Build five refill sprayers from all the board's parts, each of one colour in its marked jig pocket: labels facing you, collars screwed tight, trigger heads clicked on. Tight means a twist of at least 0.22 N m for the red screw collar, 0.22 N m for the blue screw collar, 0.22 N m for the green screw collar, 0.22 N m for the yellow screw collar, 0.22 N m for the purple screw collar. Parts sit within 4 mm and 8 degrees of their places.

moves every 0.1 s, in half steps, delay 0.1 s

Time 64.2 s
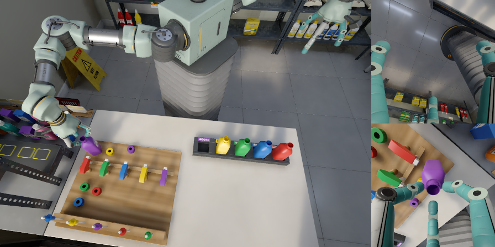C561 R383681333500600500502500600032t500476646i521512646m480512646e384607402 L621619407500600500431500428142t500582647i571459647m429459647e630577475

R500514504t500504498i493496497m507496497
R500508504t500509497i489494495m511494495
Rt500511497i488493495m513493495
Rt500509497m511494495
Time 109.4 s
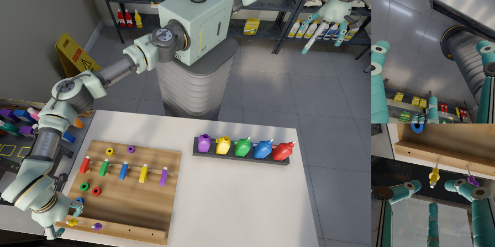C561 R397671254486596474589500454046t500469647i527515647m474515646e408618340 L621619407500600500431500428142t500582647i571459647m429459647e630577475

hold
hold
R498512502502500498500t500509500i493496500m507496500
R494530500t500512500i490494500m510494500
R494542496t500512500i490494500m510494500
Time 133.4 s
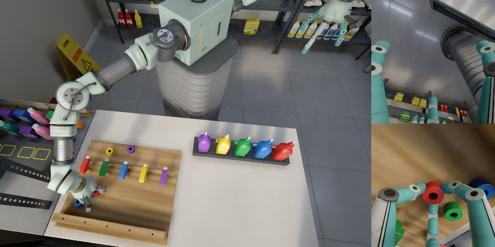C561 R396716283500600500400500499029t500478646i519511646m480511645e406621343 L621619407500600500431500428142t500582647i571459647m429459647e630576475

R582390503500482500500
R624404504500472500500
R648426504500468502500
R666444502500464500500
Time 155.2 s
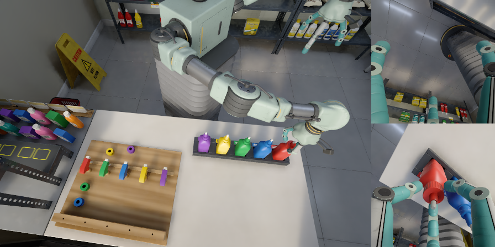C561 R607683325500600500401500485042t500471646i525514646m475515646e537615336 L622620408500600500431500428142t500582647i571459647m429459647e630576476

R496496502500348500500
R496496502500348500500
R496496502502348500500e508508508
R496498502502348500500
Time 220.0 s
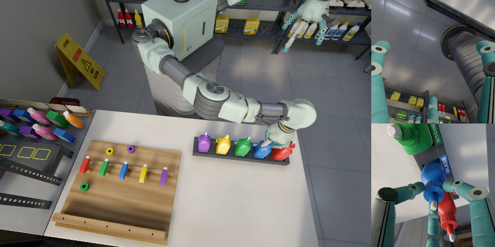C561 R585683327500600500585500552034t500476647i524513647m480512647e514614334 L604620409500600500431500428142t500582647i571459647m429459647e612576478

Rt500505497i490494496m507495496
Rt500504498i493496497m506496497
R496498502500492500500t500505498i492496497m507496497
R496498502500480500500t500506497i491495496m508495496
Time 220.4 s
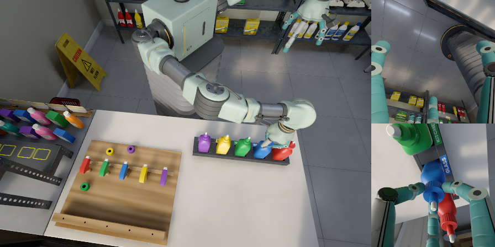C561 R585684327500600500585500552031t500477646i522512646m481511646e514614334 L604620409500600500431500428142t500582647i571459647m429459647e612576478

R496498502500472500500i490495496m509495496
R498498500500468500500
R498496500500476500500t500507498
Ri491494497m510495496
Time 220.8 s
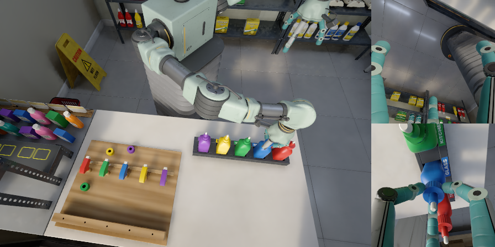C561 R585684327500600500576500564030t500477645i521513645m481510645e515614334 L604620409500600500431500428142t500582647i571459647m429459647e612576478

R496496502500494500500t500507497i490494496
Rt500508497m511495495
Ri490493496
Ri489493495
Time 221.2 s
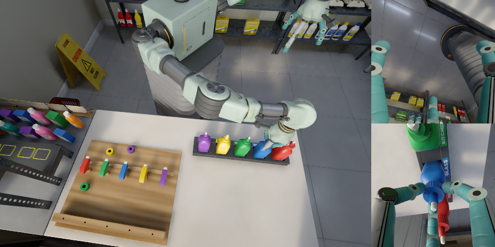C561 R585684327500600500574500568030t500477645i521512645m481511645e515614334 L604620409500600500431500428142t500582647i571459647m429459647e612576478

Rt500505498i493496497m507497497
R496496500t500501500i499500500m501499500
Rt500499500i501501500m499500500
Rt500497500i502501500m498501500
Rt500496500i503502500m497502500
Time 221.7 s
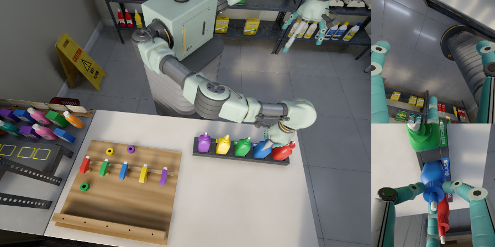C561 R585684327500600500574500568033t500476646i523513646m480511646e515614334 L604620409500600500431500428142t500582647i571459647m429459647e612576478

R496496502t500494500i505503500m493504500
R496484502t500486501i512507501m487508501
R496452502i510506501m488507501
R486418498t500491500
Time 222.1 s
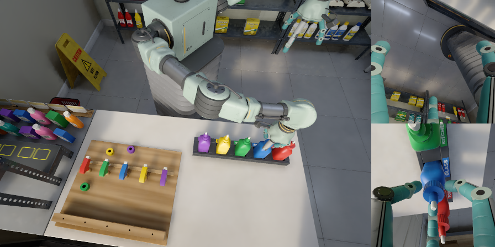C561 R585683327500600500574500568047t500469646i528516646m473515646e515614334 L604620409500600500431500428142t500582647i571459647m429459647e612576478

R462392487500496498500t500496500m496503500
R426398475500494498500
R385434456500490500500i501500500m499501500
R353474444502488500500
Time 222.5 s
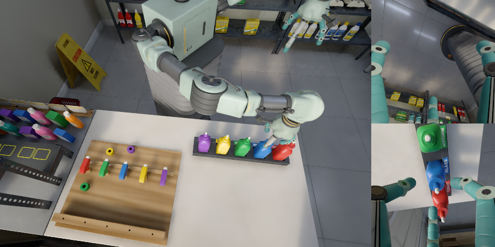C561 R581669325501600499573500569065t500460646i535520647m465520647e509604331 L605620410500600500431500428142t500582647i571459647m429459647e612576478

R335500436502486500500
R329510434502484500500
R329512436500484502500
R329512436500484502500
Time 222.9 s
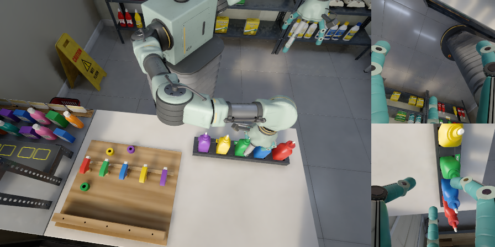C561 R556666315501600500567499574065t500459647i535520647m465520647e485601320 L604620409500600500431500428142t500582647i571459647m429459647e612577478

R331512440500484502500
R331512442500484502500
R329514444500484500500
R329518448500484500500
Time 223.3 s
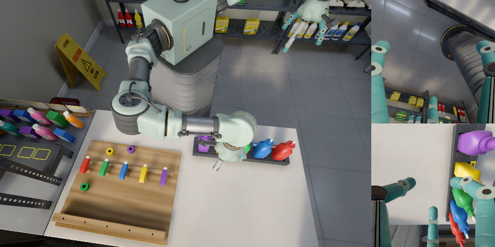C561 R529669305501600500560500580065t500459647i535520647m465520647e458602315 L604620409500600500431500428142t500582647i571459647m429459647e612577478

R327520452500486500500
R327522458500486502500
R327524462500486502500
R324526468500484502500
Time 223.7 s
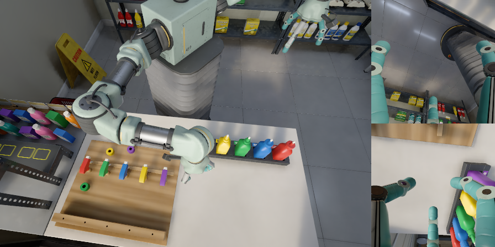C561 R501672296501600500553500585065t500459647i535520647m465520647e433607318 L604620409500600500431500428142t500582647i571459647m429459647e612577477

R324528474500484502500
R324530478500484502500
R324534482500484502500
R326536486500484500500
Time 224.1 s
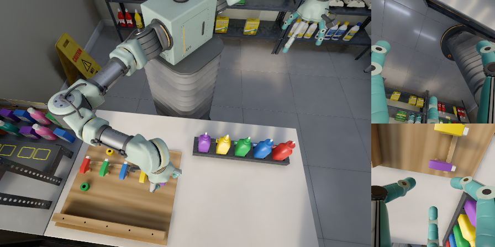C561 R472677290501600500546500589065t500459647i535520647m465520647e411615327 L604620409500600500431500428142t500582647i571459647m429459647e612577477

R326538492500484500500
R326538496500486500500e419564577
R324540499500486502500e427560579
R326542502500486502500e439550573
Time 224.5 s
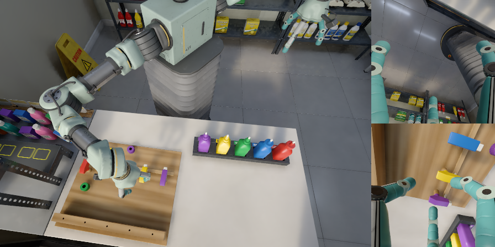C561 R443684288501600500538499593065t500459647i535520647m465520647e394625339 L604620409500600500431500428142t500582647i571459647m429459647e612577477

R326544504500484502500e447540571
R326544504500484502500
R324542503498484502500
R328542504498484502500
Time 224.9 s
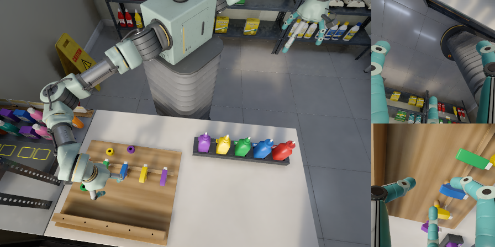C561 R415691288501600501530499595065t500459647i535520647m465520647e384633351 L604620409500600500431500428142t500582647i571459647m429459647e612577477

R336544504498486502500e482510532
R360548504500488502500e494514516
R402556505
R444552503
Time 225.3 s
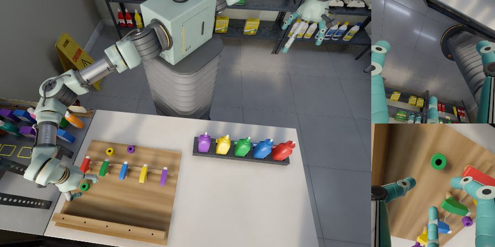C561 R388699288501600500522499598065t500459647i535520647m465520647e380635358 L604620409500600500431500428142t500582647i571459647m429459647e612577477

R476536504498498502500
hold
R498502504
hold
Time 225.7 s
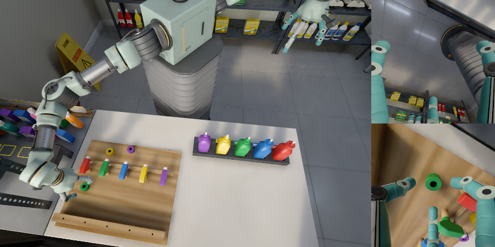C561 R380706288500600501520499598065t500459647i535520647m465520647e381637358 L604620409500600500431500428142t500582647i571459647m429459647e613577477

hold
hold
hold
R502496502
R504496502
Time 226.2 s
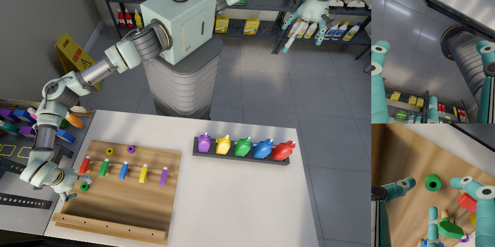C561 R380706288500600500520500598065t500459647i535520647m465520647e381637358 L604620409500600500431500428142t500582647i571459647m429459647e613577477

hold
R504496504
hold
hold
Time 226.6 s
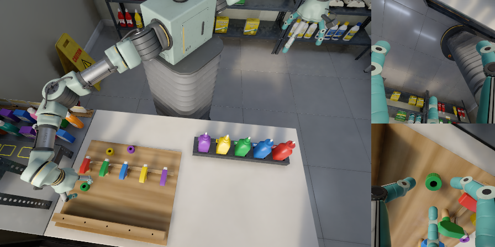C561 R381706288500600500520500598065t500459647i535520647m465520647e381637358 L604620409500600500431500428142t500582647i571459647m429459647e613577477

hold
R500514504500498498500t500504500i496498500m504498500
R498532504500496500500t500512500i489494500m510494500
R498546504t500512500m510494500
R498546504t500512500i489494500m511494500
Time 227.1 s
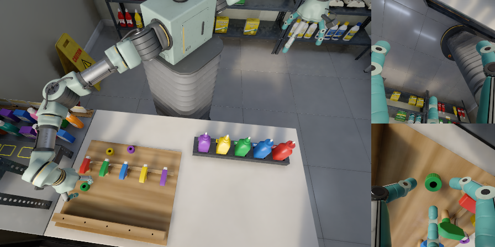C561 R381708288500600500519500598057t500464647i532518647m468518647e381638358 L604620409500600500431500428142t500582647i571459647m429459647e613577477

R500536502t500506500i495497500m505497500e510522494
R500526502t500505499i493496498m507496498
R500514502t500503500i497498500m503498500
R500506504t500503499i495497498m504497498
